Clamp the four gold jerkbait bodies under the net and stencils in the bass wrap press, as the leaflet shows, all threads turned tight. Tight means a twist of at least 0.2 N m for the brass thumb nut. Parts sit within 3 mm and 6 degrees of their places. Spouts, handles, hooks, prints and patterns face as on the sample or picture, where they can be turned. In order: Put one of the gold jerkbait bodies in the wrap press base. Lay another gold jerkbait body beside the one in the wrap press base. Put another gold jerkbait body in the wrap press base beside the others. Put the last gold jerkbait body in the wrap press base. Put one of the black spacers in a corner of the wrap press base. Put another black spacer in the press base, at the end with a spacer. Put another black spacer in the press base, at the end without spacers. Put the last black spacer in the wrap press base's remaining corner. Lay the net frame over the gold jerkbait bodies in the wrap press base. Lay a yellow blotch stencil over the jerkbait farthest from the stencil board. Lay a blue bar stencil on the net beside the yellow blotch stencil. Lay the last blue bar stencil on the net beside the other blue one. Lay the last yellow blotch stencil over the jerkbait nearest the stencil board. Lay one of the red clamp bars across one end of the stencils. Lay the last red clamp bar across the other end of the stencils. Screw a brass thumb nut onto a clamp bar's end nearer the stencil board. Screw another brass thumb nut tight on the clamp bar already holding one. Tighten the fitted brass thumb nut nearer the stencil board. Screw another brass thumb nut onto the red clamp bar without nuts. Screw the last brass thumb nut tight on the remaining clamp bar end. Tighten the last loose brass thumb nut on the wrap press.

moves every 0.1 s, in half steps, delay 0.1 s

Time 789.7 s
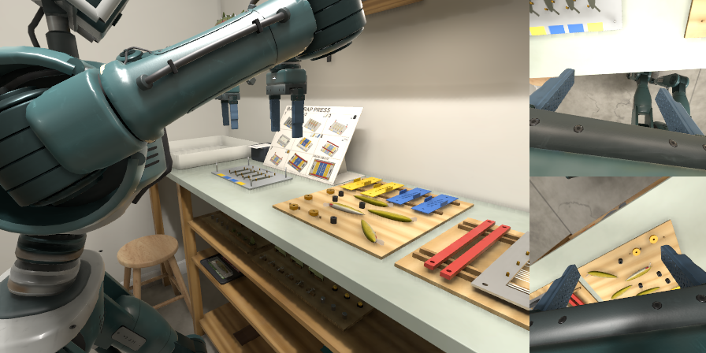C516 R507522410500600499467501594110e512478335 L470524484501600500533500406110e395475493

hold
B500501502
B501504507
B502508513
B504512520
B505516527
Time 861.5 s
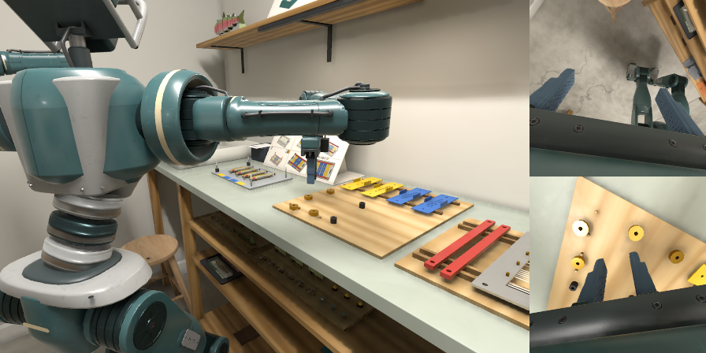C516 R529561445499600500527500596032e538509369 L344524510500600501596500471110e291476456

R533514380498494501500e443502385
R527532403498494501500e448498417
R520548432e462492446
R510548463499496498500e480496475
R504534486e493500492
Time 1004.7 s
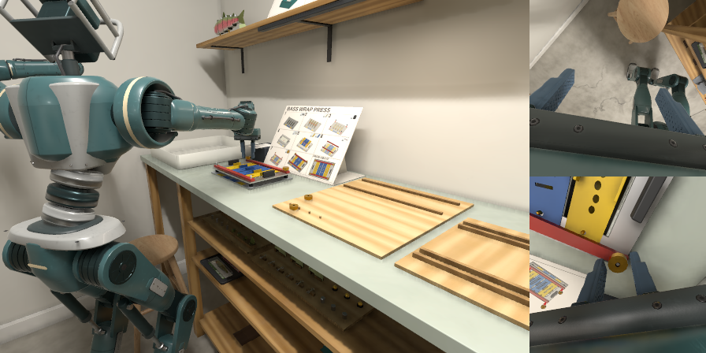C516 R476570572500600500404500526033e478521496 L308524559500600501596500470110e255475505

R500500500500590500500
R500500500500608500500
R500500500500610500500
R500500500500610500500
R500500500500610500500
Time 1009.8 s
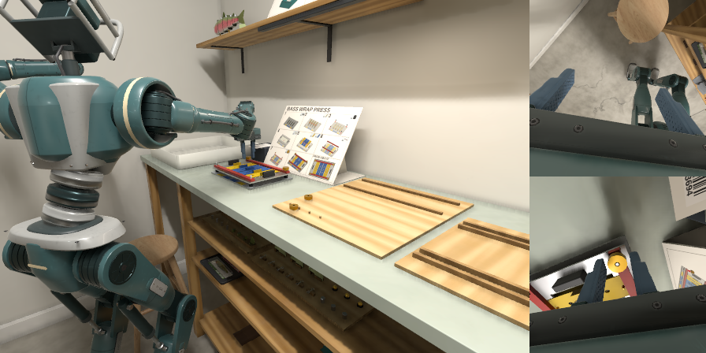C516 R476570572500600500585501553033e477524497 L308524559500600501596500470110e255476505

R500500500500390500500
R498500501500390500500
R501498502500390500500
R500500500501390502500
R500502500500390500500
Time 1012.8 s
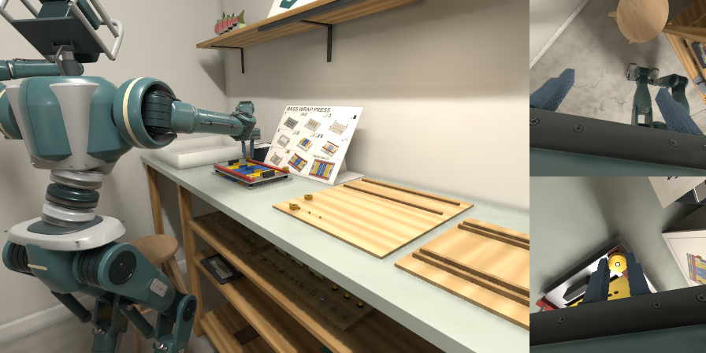C516 R476570572500600500599500514023e477525497 L308524559500600501596500471110e255476505

R501500502498580501500
R501500502500580500500
R502500499500582500500
R502500499500582500500
R501500502500580500500e492510502
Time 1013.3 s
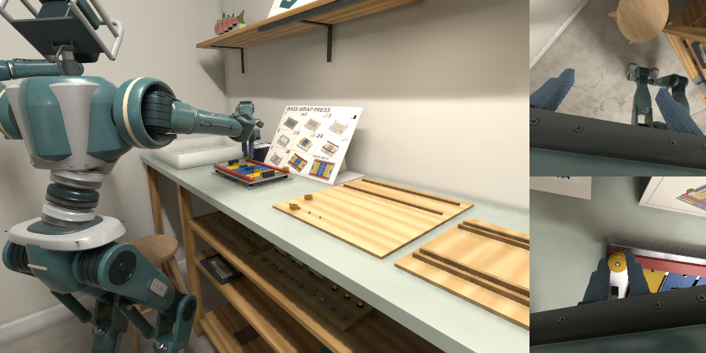C516 R476570572500600500581500441023e476527497 L308524559500600501596500471110e255476505

R501500502500576500500
R503500501500558500500
R502500499500540500500
R502500499500530500500
R502500499500528500500
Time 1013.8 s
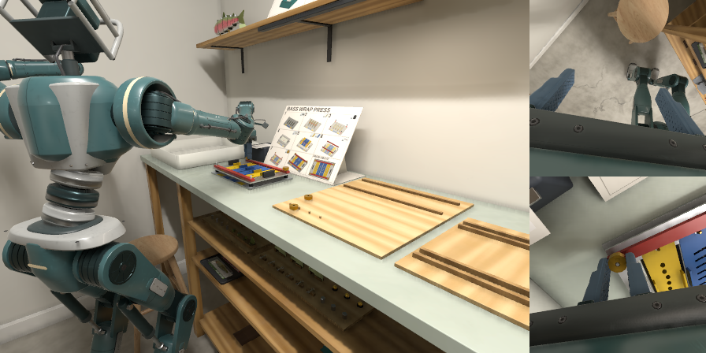C516 R476570572499600500536500407023e475528498 L308524559500600501596500471110e255475505

R502500499500528500500
R502500499500528500500
R500500500500496500500
hold
hold
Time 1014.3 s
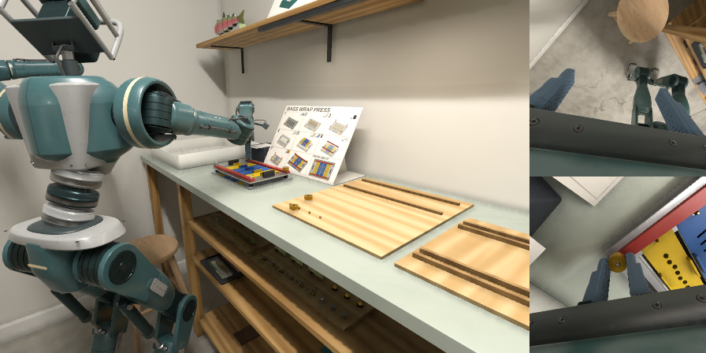C516 R476570572499600500520500402023e474529498 L308524559500600501596500470110e255476505

hold
hold
R500500500500514500500
R500500500500528500500
R500500500500524500500
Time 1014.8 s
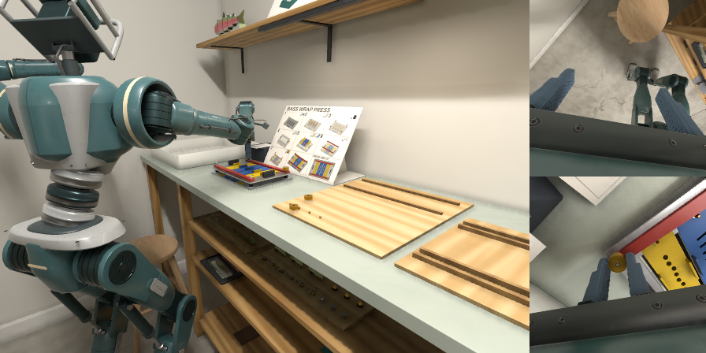C516 R476570572499600500517500402023e474529498 L308524559500600501596500470110e255476505

R500500500500512500500
hold
hold
R500500500500538500500
R500500500500570500500
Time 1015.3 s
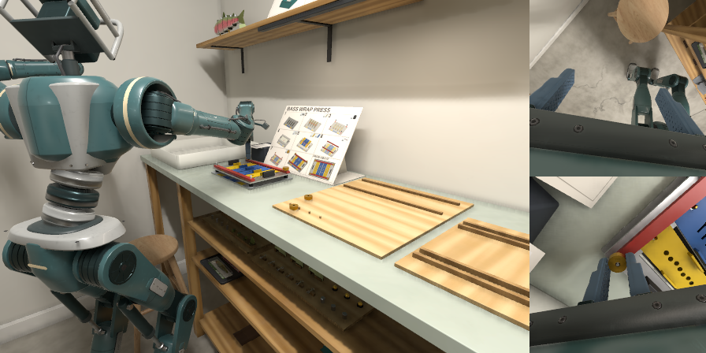C516 R476570572499600500507500400023e474529498 L308524559500600501596500470110e255476505

R500500500500554500500
R500500500500522500500
hold
hold
R500500500500504500510
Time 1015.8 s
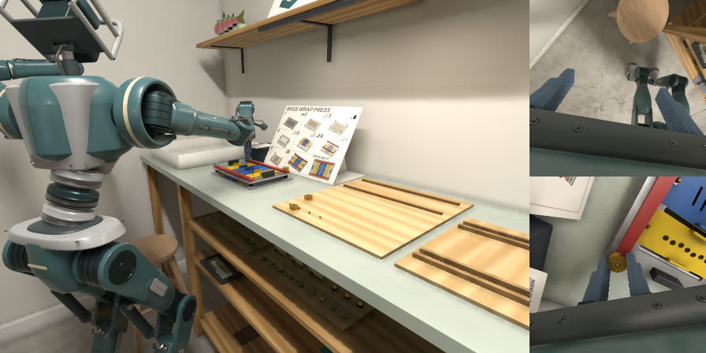C516 R476570572499600500478500403023e474529498 L308524559500600501596500471110e255476505

hold
hold
hold
R500498500
R500484500
R500470500500494500500
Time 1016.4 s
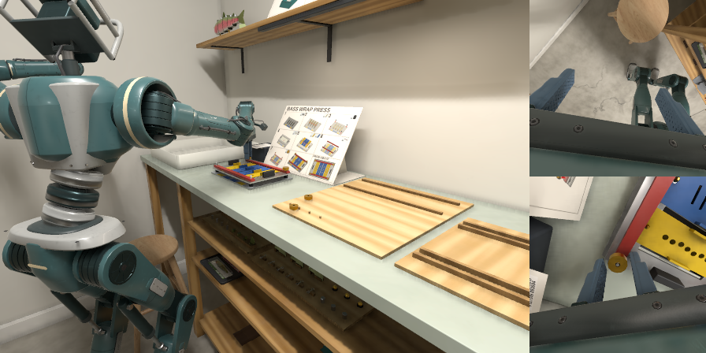C516 R476570572499600500476500403033e474529498 L308524559500600501596500470110e255476505

R503462496500470500500
R504466491500442500500
R513470482500420500500
R522478470500408500504
R534484457500404500500
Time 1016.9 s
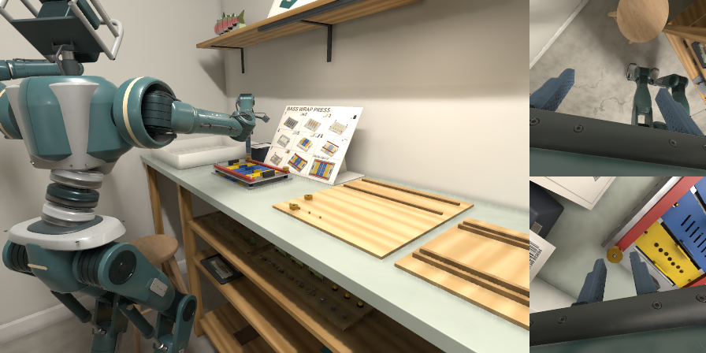C516 R477561570499600500513500401033e477525497 L308524559500600501596500471110e255476505

R543488445500404500500e558482444
R545494437500404500500e561480433
R545498437500404500500
R545502440498404501500
R542500443498404501500
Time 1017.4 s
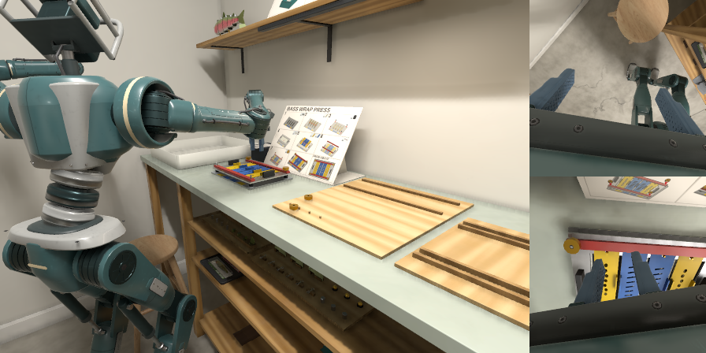C516 R488559555500600500585500448037e490522482 L308524559500600501596500470110e255475505

R540500444500402500500
R540500444500402500500
R540500444500402500500
R540500444500402500500
R546500441500402500500
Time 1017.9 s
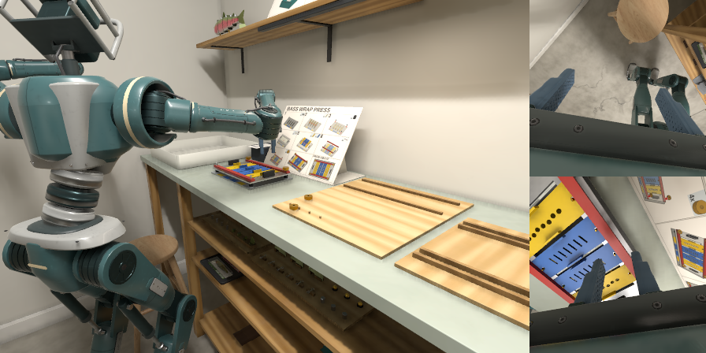C516 R499559540500600500594500534037e499521466 L308524559500600501596500471110e255475505

R546500439498404501500
R545504437498404501500
R543510440500402500500
R535514451500404500500
R527516465500408500500
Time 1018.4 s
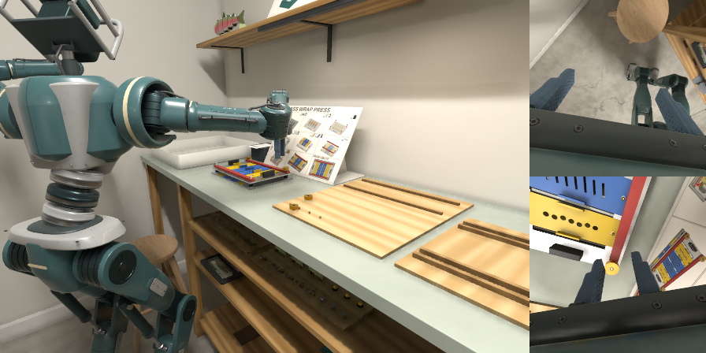C516 R511560524499600500532500595037e503518450 L308524559500600501596500471110e255475505

R516518480500420500500
R509518491500436500500
R503516496500458500500
R501512497500478500500
R502506499500490500500
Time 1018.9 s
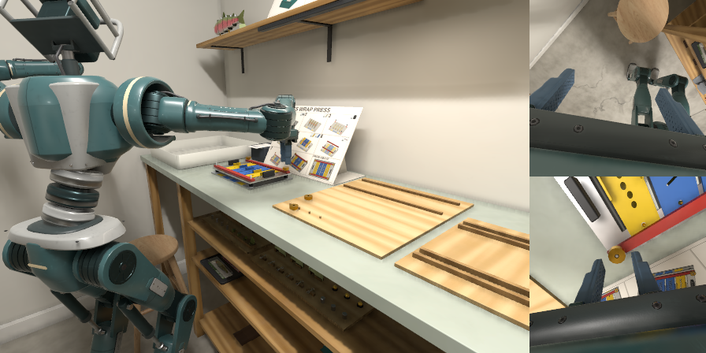C516 R515564519499600500468500595037e504518444 L308524559500600501596500471110e255475505

R500502500
hold
hold
R500510500
R500520500
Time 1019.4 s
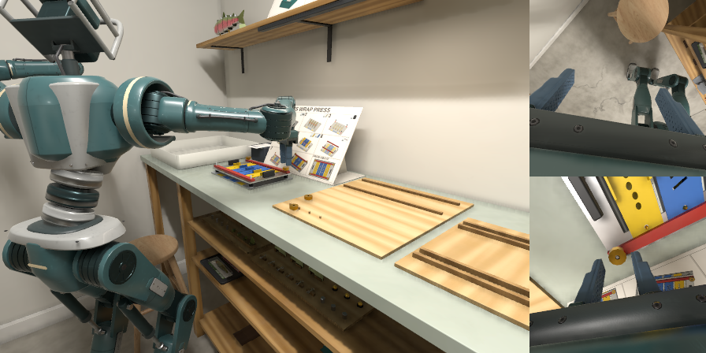C516 R515565518499600500464500593037e504518444 L308524559500600501596500470110e255475505

R500522500
R499518498
R500512500
R500504500
hold
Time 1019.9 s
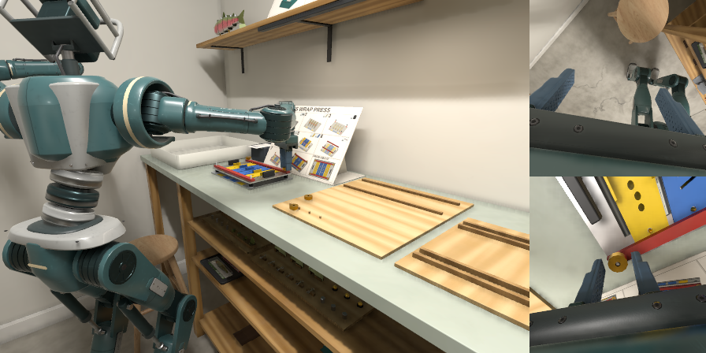C516 R515570518499600500464500593037e504519444 L308524559500600501596500470110e255475505

R500500500500500500478
hold
hold
hold
R500500500500508500490
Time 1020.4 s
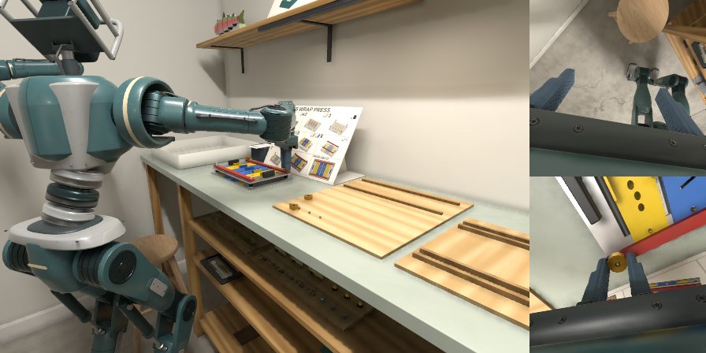C516 R515570518499600500464500593024e504519444 L308524559500600501596500470110e255475505

R500500500500544500490
R500502500500584500500
R500500500500606500500
R500500500500610500500
R500500500500608500500
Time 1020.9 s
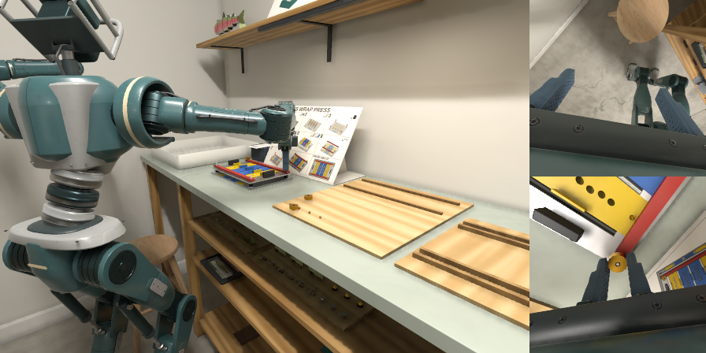C516 R515570518499600500525500597024e504520444 L308524559500600501596500471110e255475505

R500500500500604500500
R500500500500580500500
R500500500500554500500
R500500500500540500500
R500500500500538500500
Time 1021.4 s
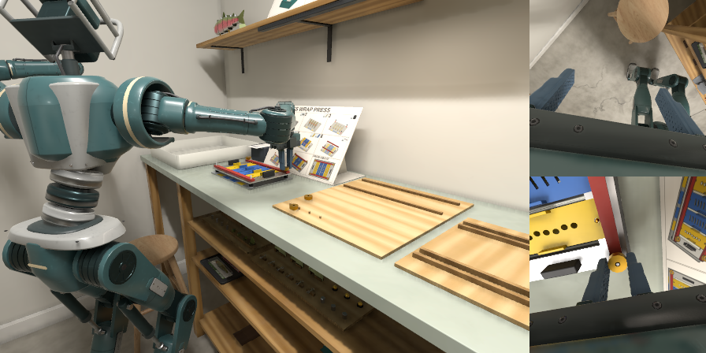C516 R515570518500600500582500557024e504520444 L308524559500600501596500471110e255475505

R500500500500538500500
R500500500500536500500
R500500500500536500500
R500500500500536500500
R501500502501538502500
